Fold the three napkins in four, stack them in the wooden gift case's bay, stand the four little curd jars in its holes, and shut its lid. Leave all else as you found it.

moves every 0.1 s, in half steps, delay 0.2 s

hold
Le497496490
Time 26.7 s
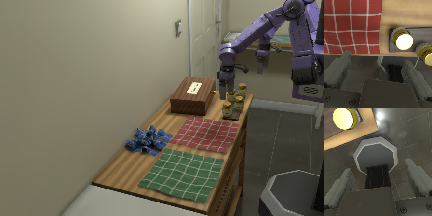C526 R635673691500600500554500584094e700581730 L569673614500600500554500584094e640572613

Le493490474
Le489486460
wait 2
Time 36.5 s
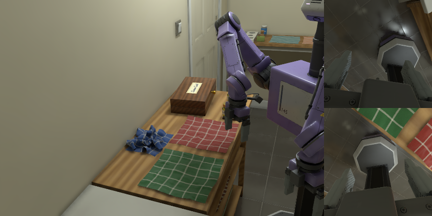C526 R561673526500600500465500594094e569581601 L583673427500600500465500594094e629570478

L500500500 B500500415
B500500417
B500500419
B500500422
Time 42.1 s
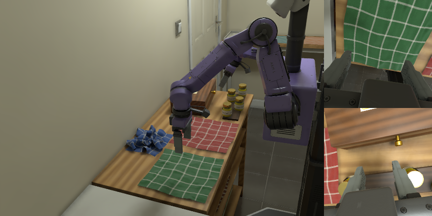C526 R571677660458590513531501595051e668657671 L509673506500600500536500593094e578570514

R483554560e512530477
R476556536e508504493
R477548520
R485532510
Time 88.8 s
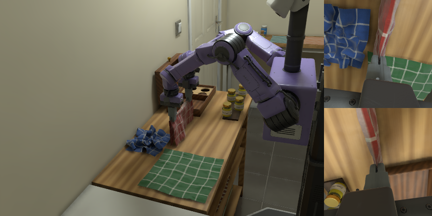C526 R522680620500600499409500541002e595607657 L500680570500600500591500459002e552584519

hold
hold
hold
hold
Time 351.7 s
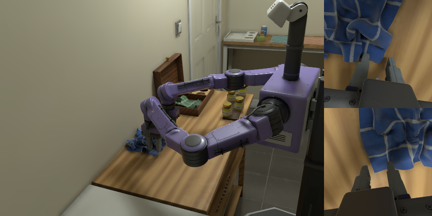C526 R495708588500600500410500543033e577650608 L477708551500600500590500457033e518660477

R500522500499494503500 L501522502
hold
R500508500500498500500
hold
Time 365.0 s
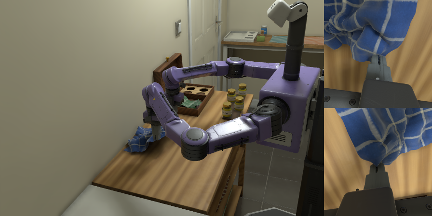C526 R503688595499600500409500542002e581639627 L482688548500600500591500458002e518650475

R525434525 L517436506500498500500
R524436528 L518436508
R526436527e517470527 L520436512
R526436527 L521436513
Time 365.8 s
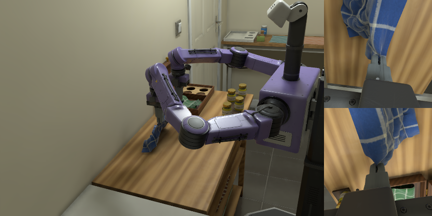C526 R510669602500600499409500541002e586630635 L487669551500600500591500459002e517640477

R526438534 L521436521e498462529
R524438535 L520438523e501456527
R523440538502500499500 L518440524e506446527
R520442537 L516444525
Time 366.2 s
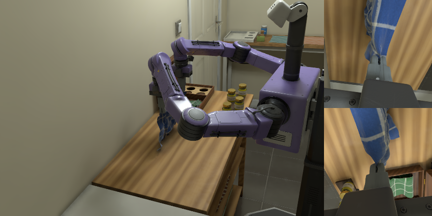C526 R514658607500600499409500541002e590623639 L491658555501600500591499459002e517632482

R519448538 L514448524
R514456533 L510458522e509454525
R511468528 L505468518e509462520
R506480519
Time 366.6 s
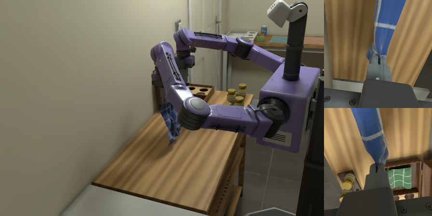C526 R518649612500600499409500541002e593618640 L494649559501600500591499459002e518624486

L499492503
hold
hold
hold
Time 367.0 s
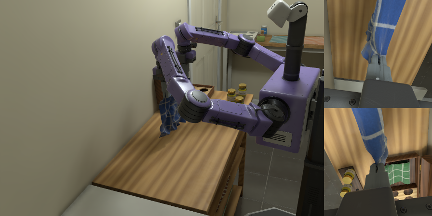C526 R519645614500600499409500541002e594617641 L495645562501600500591500459002e519621487

hold
hold
hold
hold
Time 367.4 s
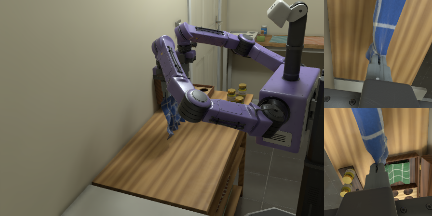C526 R518645614500600499409500541002e594617641 L495645562501600501591500460002e519621487

hold
hold
hold
hold
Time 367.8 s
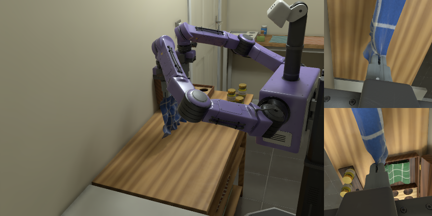C526 R518645614500600499409500541002e594617641 L495645562501600501591500459002e519621487

hold
hold
hold
hold
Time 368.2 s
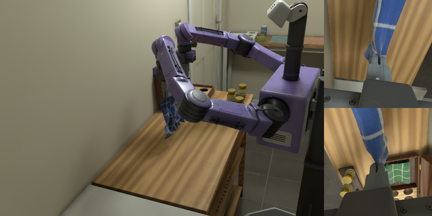C526 R518645614500600499409500541002e594617641 L495645562501600501591500459002e519621487

hold
hold
hold
hold
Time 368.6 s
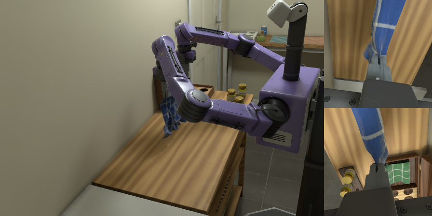C526 R518645614500600499409500541002e594617641 L495645562501600501591500459002e519621487

hold
hold
hold
hold
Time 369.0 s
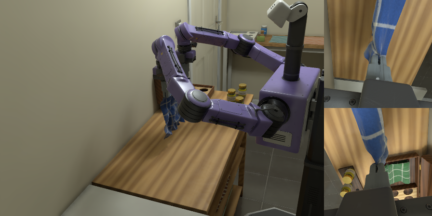C526 R518645614500600499409500541002e594617641 L495645562501600501591500459002e519621487

hold
hold
hold
hold
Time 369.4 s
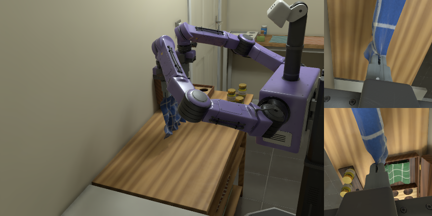C526 R518645614500600499409500541002e594617641 L495645562501600501591500459002e519621487

R491500509504500503500 L488502500495500503500
R481500515506500503500 L477500508495500507500
R464500522512500505500e478510473 L463500516492500514500
R449502528516500507500 L449502524491500516500
R436504533518500508500 L435504527490500519500e498488547
R432508533519502510500 L430508527489498522500e498494549
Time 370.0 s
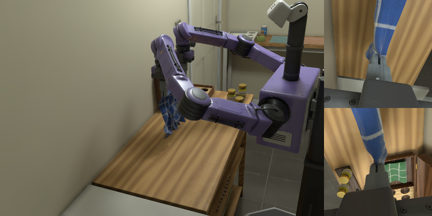C526 R514645616498600503408497540002e591618637 L491645564496600498591503459002e519620491

R448518526519502510500 L447518520490498524500
R476530514518502508500 L474530507491500521500
R512536500 L510538492494500515500
R541538487 L537538480
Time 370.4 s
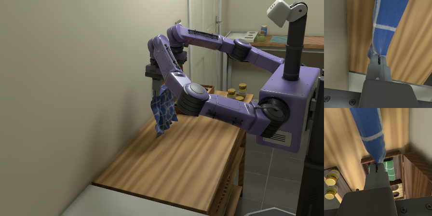C526 R506647620493599512409489540002e587620630 L483647568485599493591511460002e518620497

R559538479 L555538472497500504500
R569536476e536504569 L565536469
R572534474e537504562 L570534466497500499500
R574534473500500496500e534502552 L570532466496500497500
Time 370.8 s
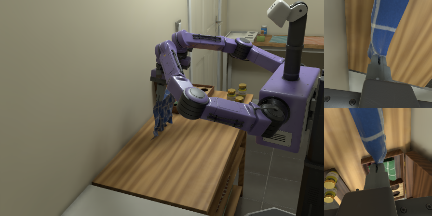C526 R513653617491598515409486540002e592620640 L490653565482598492591514460002e518622490

R574532473e533498543 L572532465
R573532471e530498538 L570532466497500495500
R573530471500502496500e531498535 L569532464
R573532471 L570530466
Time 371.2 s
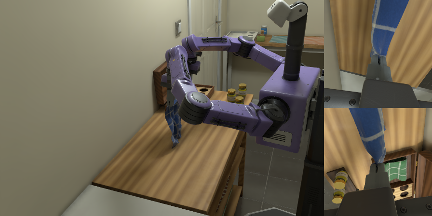C526 R524658612492599515409487540002e597620648 L501658560483598491591512460002e519622483

R572534474499502494500 L570532466496500497500
R572534474 L570534466496500497500e507514467
R572536474 L570536466
R570536473500500496500 L568536467496500497500
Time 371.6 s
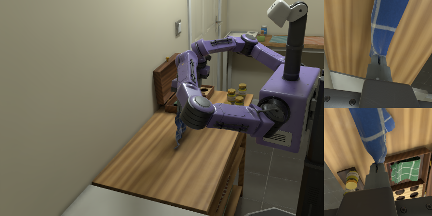C526 R535662607494599514409489540002e602620653 L512662555484598491591511460002e521623477

R570536473e522506522 L568538467496500497500
R570536473e518508520 L567538465
R571538475498500497500 L568538467498500497500
R571538475 L568536467498500497500
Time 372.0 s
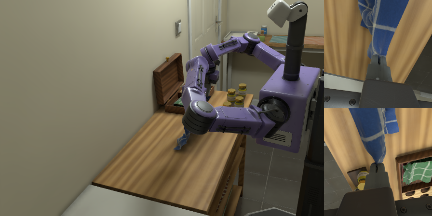C526 R546668603496599514409490540002e605620656 L522668550485598490591510460002e522626473

R566536475500500496500 L564534467
R561532478 L559532470496500497500
R551526481e507504508 L547528474
R541522487501500497500 L537522480
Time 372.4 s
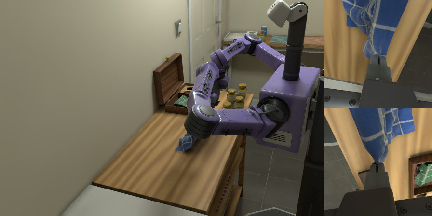C526 R556673598497599513409492540002e608621659 L533673545487599490591508460002e523627469

L524516486
hold
R505504502
L500502496
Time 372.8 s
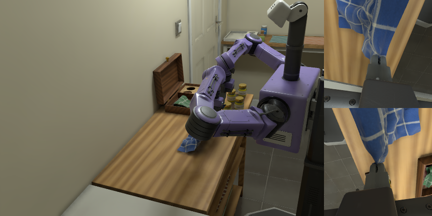C526 R561675596497599513409492540002e608621659 L537675543487599490591507460002e524627468

hold
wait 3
R498508501499500498500 L498508497498500497500
R496514500498500497500 L499514498
R492524498494498494500 L497524499500500491500
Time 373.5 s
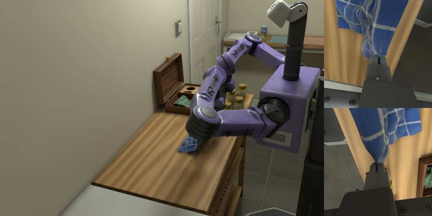C526 R561676596498599512409493540002e608622659 L538676543488599490591507460002e524627468

R486532496492498490500 L494532501499500489500
R482536496490498487500 L490536503498498485500
R477540496489498483500 L486540503498498480500e491536500
R472538499486498483500 L481538506497496479500e490534499
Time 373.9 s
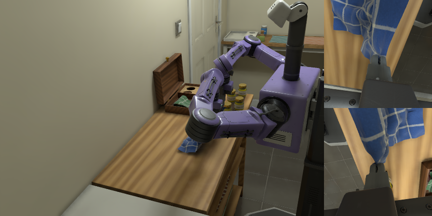C526 R560679595501600509408497540002e607624660 L537679543492599489592503460002e523629467

R469538501485498481500 L476536506498496476500
R466534505487498480500 L474534507495496475500
R467532507487498480500 L473532508495498475500
R466530509487498480500e478536489 L472530511495498475500
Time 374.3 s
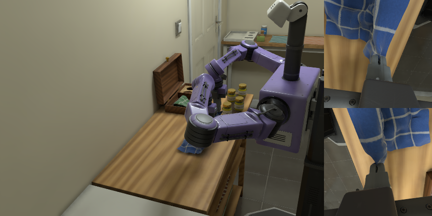C526 R555686595512599501408511538002e603631659 L534685544506599487592489462002e522635468

R466530509487498480500e476536486 L470530512496498477500
R466528509488500479500e474536482 L469530510496496477500
R465528510489500481500e475528480 L469528510496496477500
R465528510489500481500e473526476 L469528510496496477500
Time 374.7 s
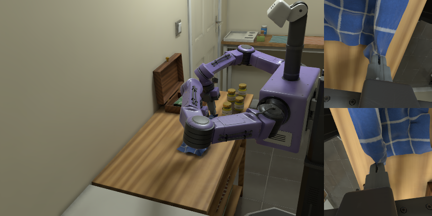C526 R549690597523597494410524536002e599636656 L529690546520597485590476464002e520637470

R466528512489500481500e475524475 L469526510497496479500
R467528514489500481500e474526473 L468526513496496480500
R467528514490500483500 L468528513497498481500
R467526514491498484500 L468528513497498481500
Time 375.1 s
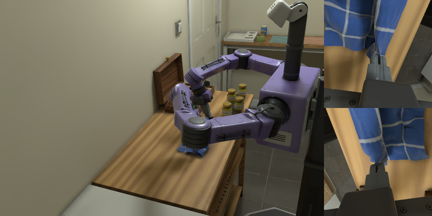C526 R544695599534593489413536534002e595640652 L524694548532593483587464466002e518639474

R466528512491498484500 L467530511497498481500
R466528512494500485500 L467528511497498483500
R467530514494500485500 L468528513496498484500
R467528514494500485500 L468528513496498484500
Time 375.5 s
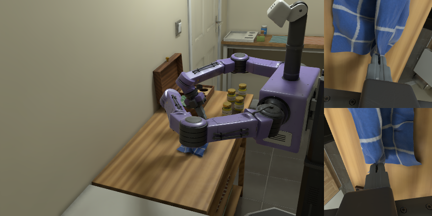C526 R538699601542589484417545532002e590644647 L519699550542589482583455468002e516641479

R467528514494500485500 L468530513496498484500
R468528513495500487500 L470528512497498486500
R470526512496500489500 L472526511496498489500
R476520511497498490500 L478520510497498490500
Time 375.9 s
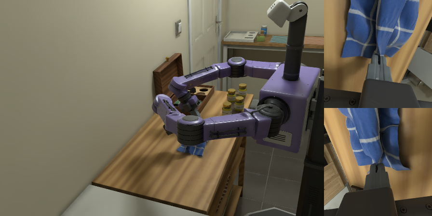C526 R533703603550585481421553530002e585647639 L514704552550585480579447470002e515643485

R483514507 L483516507
R491510505 L489508504500500496500
R495504503499500498500 L495504503
hold
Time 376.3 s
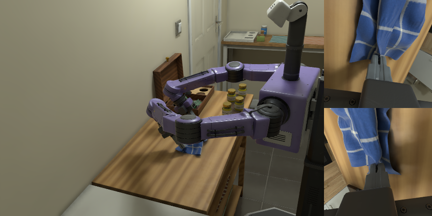C526 R530706604554582480423557529002e582649632 L511706553553582479577443472002e514645489

hold
R500500500
hold
hold
hold
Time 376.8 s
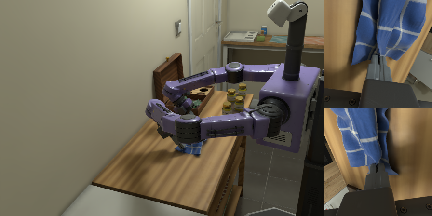C526 R530707605554582480423557529002e582650631 L511706553554582479577442471002e514645489

hold
L502498499
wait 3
R500500504 L499500503
R501500506 L501500506
R500500509 L500500509
R500498509500500500540 L501500511500500500540
R500496509500500500540 L499496507500500500540e498506508
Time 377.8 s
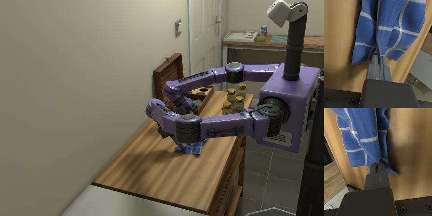C526 R530707605554582480423557529002e582650631 L511706554554582479577442471002e514645489

R498490505500500500524 L500490504500500500536
R499488503 L499488503
R498486501 L498486501
hold
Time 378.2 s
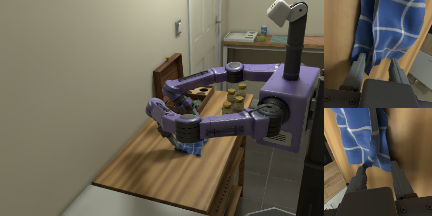C526 R529706606554582480423557529046e582649632 L511705555554582479577442471045e513645490

hold
R500498500
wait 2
R503498498502500503503 L502498499500500504503
R507498496505500509507 L502496499503500510507
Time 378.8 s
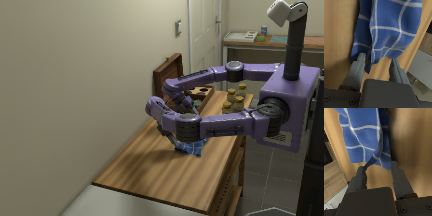C526 R529704606554582480423557529046e582648631 L510704555554582479577442471045e513645490

R512496493507500517500e524492555 L505494497505500518500
R516494491509500525505e531492568 L508494498509500525505
R517492489510500531500e538490573 L510494497512500530500
R517492489512500534500e541488569 L507494496515500535500
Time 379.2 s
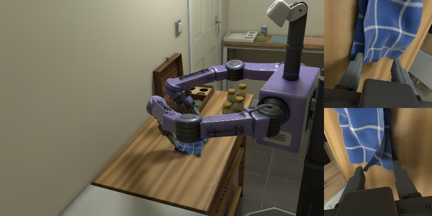C526 R530704606550585482421553530058e585647638 L511704555549585481580447471057e514644487

R514496488512500539500e540492565 L505498497516502537500
R512502489512500539500e538496557 L503502498514500538500
R508506489512500539500e532500546 L502504499514500538500
R504510491514502538503e529506539 L500508500514500538503
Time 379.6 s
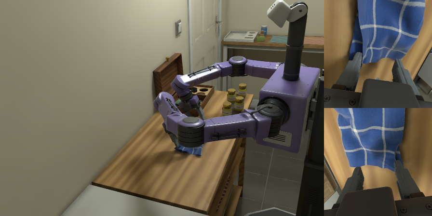C526 R533703604535593488413537533058e589646646 L512703554535593487587463467057e515644481

R501512493514500538500e528506535 L498510501514500538500
R494512494514500538500e523508529 L495510503514502538500
R487512498514500538500 L490512506514500538500
R479512503513500536500 L480512509513500536500
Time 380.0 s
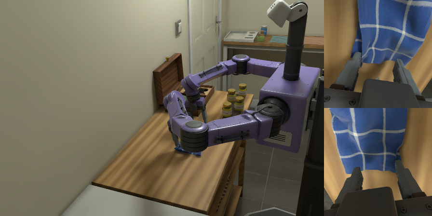C526 R533705603512599496407513535061e595647654 L512705554512599495593487465060e518645474

R471512509509500529500 L473512513511500528500
R464510518507500521500 L467510514509500520500
R461508520505500513500 L463508516505500513500
R460506522503500510500e494512494 L461508517503500510500
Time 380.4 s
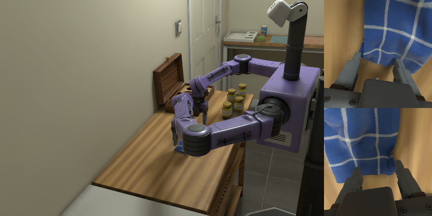C526 R530707603494600503407493536061e597648656 L509706556494600502593506465060e519645471

R460506522e493514492 L463506516
R461504524e493512492 L465506515
R461502524502500503500e492508490 L465502515502500503500
R463500525e492506490 L468498516
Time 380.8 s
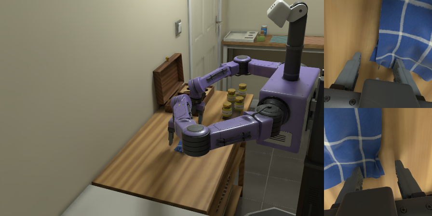C526 R524708606489599505407488535061e596649655 L503708558489599504593512465060e518646473

R466490521500500500500 L470490516500500500500
R470480516 L473482517
R477474513499500498500 L479474516499500498500
R484470509499500498500 L484472513499500498500
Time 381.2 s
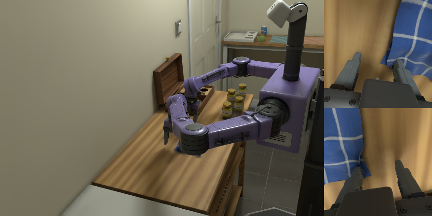C526 R519708610488599505407487535061e595650654 L498708560488599504593513465060e517646475

R489472504498500497500 L490474510498500497500e495498512
R492476502 L493480508e497498511
L496488505
hold
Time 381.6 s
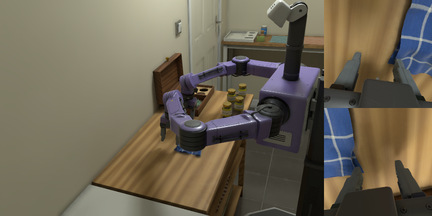C526 R515703612490599504407489535061e593647651 L495703563489599503593511465060e516645479

L498496501
hold
hold
hold
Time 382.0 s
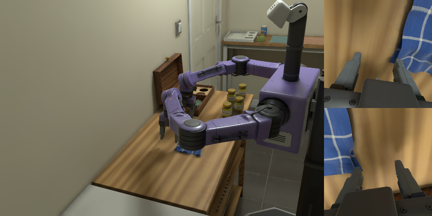C526 R515702612490599504407490536061e593647651 L495702563490599503593510465060e516644479

R498498501500494500500 L508498502502496499500
R498494501499488498497 L518494504502490499497
R497490502499480498500 L533490507501480497500
R494488501501472497500 L544488510501472497500
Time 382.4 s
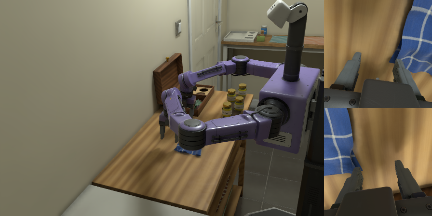C526 R515702612490599504406490533058e593647651 L496702563490599503594510466057e516644479

R490486503501466497500 L555486513500466496500
R490484503500460496497e491506489 L561484514500460496497
R490484503500458496500e493510492 L566484516500458496500e496482521
R492486502500458496500 L567484518500456496500
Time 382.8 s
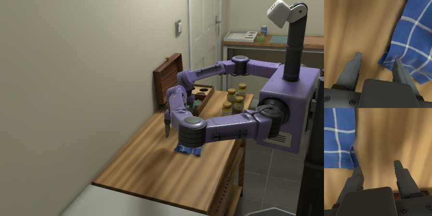C526 R513700612492600502402492517055e592647650 L503700565492600502598509483054e516641481

R495488503499458498500 L568486520500456496500
R498488501499458498497 L567488522500456496496
R502490499499456498500 L565490526500456496500
R505492497501456497500 L564492529500456496500
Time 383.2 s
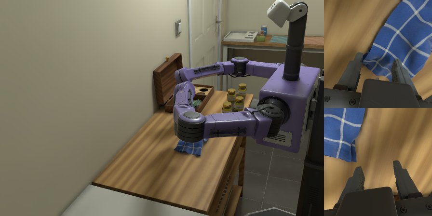C526 R512698612493600500400493497052e591648649 L512698568493600500600507504050e515639483

R509496495501456497500e500510500 L560494533501456497500e495478541
R510498494501456497496e501514502 L556496535501458497500e496482546
R515500494501456497500e505518504 L555500538501458497500
R518500495501456497500 L555502541501458497496
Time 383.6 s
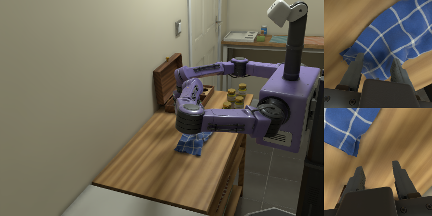C526 R513697612495600499404495473048e591648649 L522696572495600499596505527050e515635489

R521502493500456500500 L554504543502458499500
R523504492500458500500 L555504545500458500497
R525506491500458500500 L555504545500456500500
R525508491502456499496 L553506546501458497500e507482562
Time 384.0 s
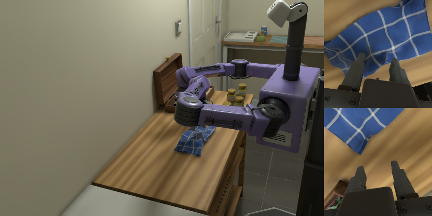C526 R516697611496600498414496448048e593651650 L532697579496600498586504551045e515630499

R526512490501456497500 L550508545502458499500e508486560
R526514490501456497500 L550514545502458499500e509492561
R526520490499456498500 L548518546502456499500
R527526492500458500500 L548526546502456499497
